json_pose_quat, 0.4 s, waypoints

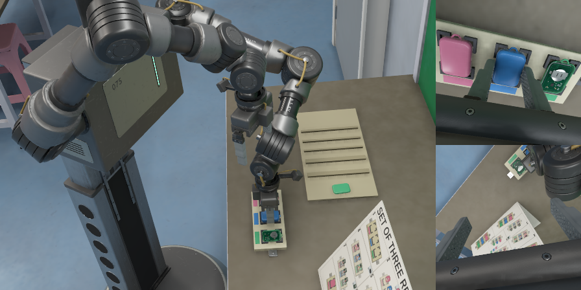R 457 8 421, 0 0 -100, 0 100 0, 110. L 418 117 33, 0 0 -100, 51 -86 0, 38. Camera 986 -834 1349, -44 59 -68, 85 52 -11
{"right": {"position": [0.457, 0.008, 0.421], "rotation": [0.000, 0.000, -1.000, 0.000], "gripper": 0.110}, "left": {"position": [0.418, 0.117, 0.033], "rotation": [0.000, 0.964, 0.266, -0.001], "gripper": 0.038}}

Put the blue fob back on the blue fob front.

{"left": {"gripper": 0.043}}
